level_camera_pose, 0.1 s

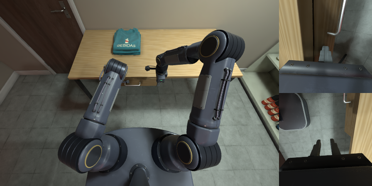R 134 680 475, 0 100 0, -1 0 100, 29. L -183 857 602, -1 80 60, 1 60 -80, 0. Base. Head 0 60. Camera 1593, 0 87 50, 100 0 0
R533670369500600500499500600029 L454714401499580560501560420000 B500500500 E500500

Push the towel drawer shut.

L454714400499579561501561421000
